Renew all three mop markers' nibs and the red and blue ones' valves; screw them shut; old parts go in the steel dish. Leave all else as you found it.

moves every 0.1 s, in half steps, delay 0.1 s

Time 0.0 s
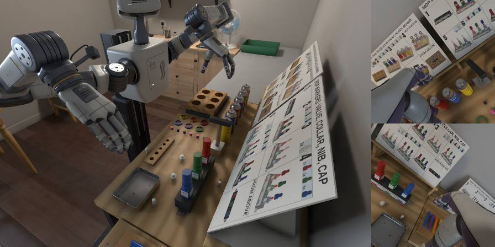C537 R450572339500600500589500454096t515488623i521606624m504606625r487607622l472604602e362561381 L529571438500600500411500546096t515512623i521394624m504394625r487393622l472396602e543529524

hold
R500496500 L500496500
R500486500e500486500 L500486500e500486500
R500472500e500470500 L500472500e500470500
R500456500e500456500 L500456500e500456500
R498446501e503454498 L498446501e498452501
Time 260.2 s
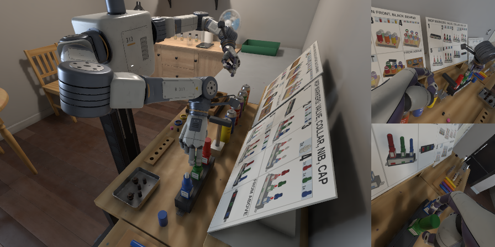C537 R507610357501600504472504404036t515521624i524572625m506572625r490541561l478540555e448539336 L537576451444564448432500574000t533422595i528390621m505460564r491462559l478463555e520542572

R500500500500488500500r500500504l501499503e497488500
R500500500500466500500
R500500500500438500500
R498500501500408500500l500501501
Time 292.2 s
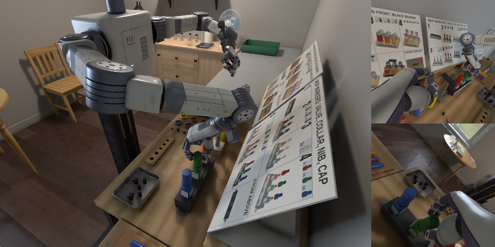C537 R507610357500600500401500517025t515527625i524568625m506567625r490540566l479539560e457540342 L537576451444564448432500573000t533422595i528390621m505460564r491462559l478463555e520542572

R500500500500502500500i500496500m500500499
R500500500500506500500i500495500
R500500500500528500500i500495500m500501500
R500500500500554500500t500506499i499499499m500496499l500500499e485504489
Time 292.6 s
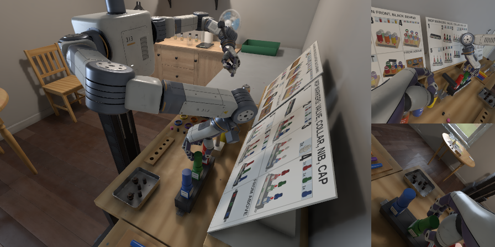C537 R507610357500600500402500520024t515526624i524564626m506566625r490540566l479539560e457541342 L537576451444564448432500573000t533422595i528390621m505460564r491462559l478463555e520542572

R499502498500584500500t501513497i499497498m500493498r500500497l500500497
R499502498500602500500t502516496i499495498m500492498l501500497e455506470
R499500498502614499500t502513497m500494498r500500497
R500500500502616499500t502513497m500493498r500500497l501501498e423502459
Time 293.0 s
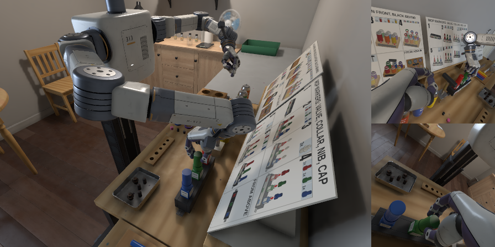C537 R507610357500600499429500570021t515529624i524564625m506565625r490540563l479539557e452542339 L537576451444564448432500573000t533422595i528390621m505460564r491462559l478463555e520542572

R499500498502616499500t501515496i499492498m500492497l500500498
R500500500500618500500r500500497l500500498
R500500500499618498500r500500497l500500498e396494466
R500500500499618498500m499492497l500501498
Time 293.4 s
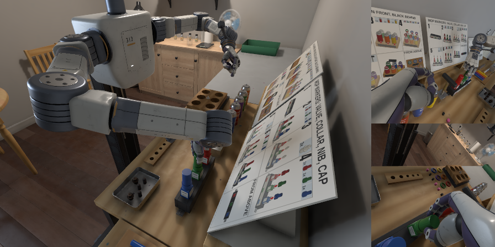C537 R507610357499600499499500600020t515529624i524564625m507565625r490540560l479540555e436543331 L537576451444564448432500573000t533422595i528390621m505460564r491462559l478463555e520542572

R499500498500614497500t502515496i498493498r500501498l500501498e400482482
R500500500500610497500
R500500500500596497500e438466495
R498500501500580497500r499501499l500501499
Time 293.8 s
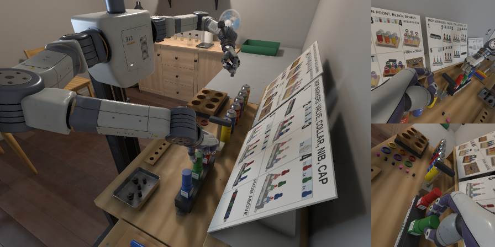C537 R507610357499600500568501573020t515529624i524564625m506564625r491541558l479541552e418540327 L537576451444564448432500574000t533422595i528390621m505460564r491462559l478463555e520542572

R498500501499570498500
R498500501500568500500
R501500502500566500500r500501499e488496501
R501500502500564500500e483520497
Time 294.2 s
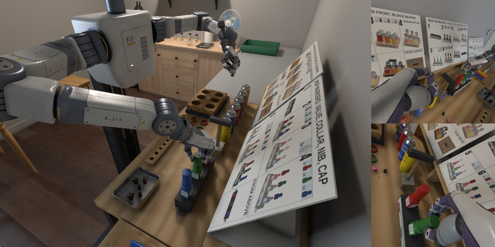C537 R507610357499600500594501534020t515529624i524564625m506564625r490542557l478542552e411534327 L537576451444564448432500573000t533422595i528390621m505460564r491462559l478463555e520542572

R501500502500566500500e491536497
R499500498500574500500
R502500499499584498500
R502500499499592498500
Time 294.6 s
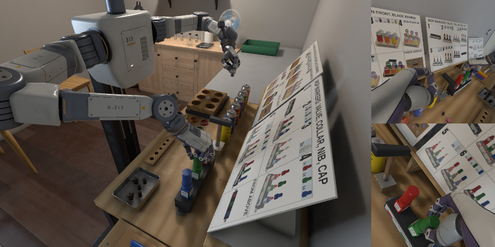C537 R506610357499600500599501488020t515529624i524564625m506564625r490542556l478542551e409538327 L537576451444564448432500574000t533422595i528390621m505460564r491462559l478463555e520542572

R503500500499604498500
R502500499500612500500e590508510
R502500499500618500500
R500500497498618501500e613508526
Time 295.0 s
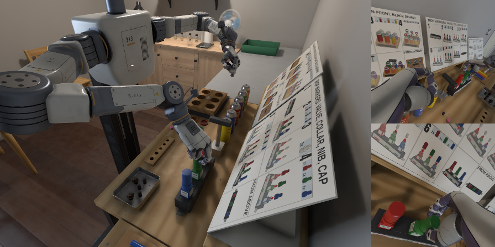C537 R507610357500600501569500428020t510529624i524562625m506566625r490542556l478542551e421541327 L537576451444564448432500573000t533422595i528390621m505460564r491462559l478463555e520542572

R500500497498620501500t512516496m499490496r500501499l500500499
R499500498500618503500e601512537
R497502500501618502500e595488541 Le502502499
R500500500498608501500t514516496i498493498m500494498e583458542
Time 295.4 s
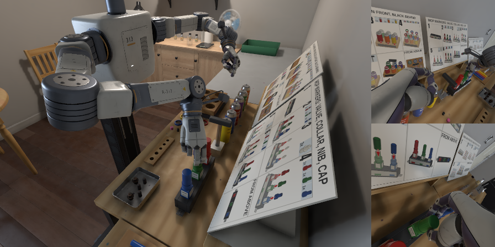C537 R507610357500600501498501400018t508529623i524563625m506562624r490543556l478542551e440544333 L537576451444564448432500574000t533422595i528390621m505460564r491462559l478463555e520542572

R503500500498584501500e565448538
R506500501500556500500t509507498i499494498m500499500e540458526
Rt501499500i500498499m500502500
R507500495t499495501i500501500m500505501
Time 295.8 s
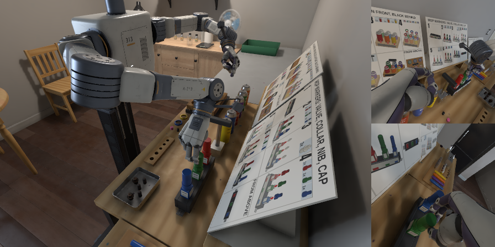C537 R506610358500600499449500414013t509533622i524566626m506558623r490543555l478542550e453536339 L537576452444564448432500574000t533422595i528390621m505460564r491462559l478463555e520543572

Rt499494501i500502500m500506501
R503500498501500502500t502491501i500506500m500510501r500499501l500499501
Rt505491501m500511502r500499502l501497503
Rt506494501m500507501r500499505l500499504
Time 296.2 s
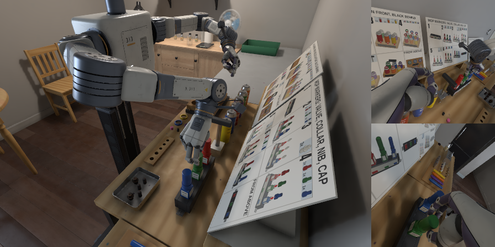C537 R507610357500600500448500414029t509525624i524570625m506568624r490542556l478541551e454535340 L537576451444564448432500573000t533422595i528390621m505460564r491462559l478463555e520543572

Rt505498501r500499504l501499503
Rt503500500m501500500r500499506l501500506
R500488500t501490500i499511500m501511500r500499505e497486500
R500468500t501489500i499512500m500512501r500499504e497464502
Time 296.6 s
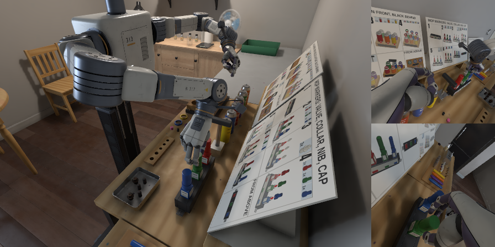C537 R507610357500600500448500414037t514521625i524572625m506573625r490541563l479539557e454535340 L537576451444564448432500573000t533422595i528390621m505460564r491462559l478463555e520543572

R496452498500492500500m500509500r500500502e487448499
R485448496500478500500
R469446487500456500500t500498500m500501500r500500501
R451438478500430500500
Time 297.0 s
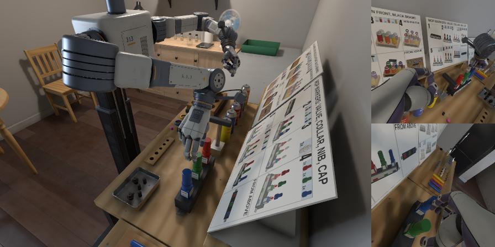C537 R505601357500600500456500410059t515510625i523584625m506584625r490540566l479539559e452528340 L537576452444564448432500574000t533422595i528390621m505460564r491462559l478463555e520542572

R438432470500410500500
R432432472500398500500
R429434471500394500500
R429436471500392500500
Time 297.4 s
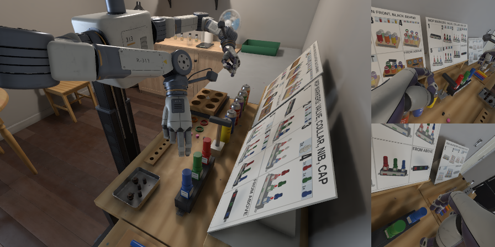C537 R494589351500600500515500401060t515509625i523584625m506584625r490540566l479539559e428522331 L537576451444564448432500573000t533422595i528390621m505460564r491462559l478463555e520542572

R431438470500396500500
R431440470500402500500
R436446471500416500500
R450454477500434500500
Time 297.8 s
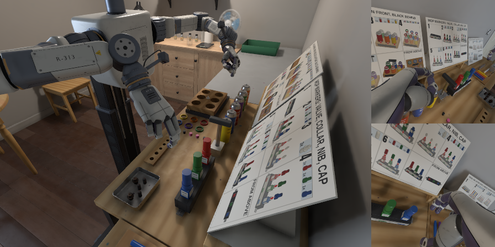C537 R480577346500600500574500433060t515509625i523584625m506584625r490540566l479539559e388531330 L537576451444564448432500573000t533422595i528390621m505460564r491462559l478463555e520542572

R467468484500456500500
R484484491
hold
hold
